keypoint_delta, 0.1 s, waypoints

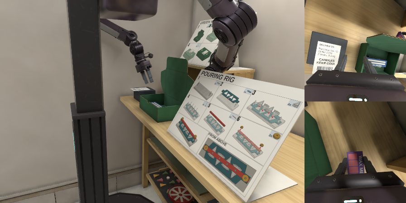R 272 293 964, -2 89 46, 99 -3 11, 49. L -15 216 1179, 38 92 -12, 52 -32 -80, 50. Base. Camera 357, 1 28 96, 100 -3 0

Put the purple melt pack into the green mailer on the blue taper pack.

R509487480507497502484497505 L500500500500500500500500500 B501500500
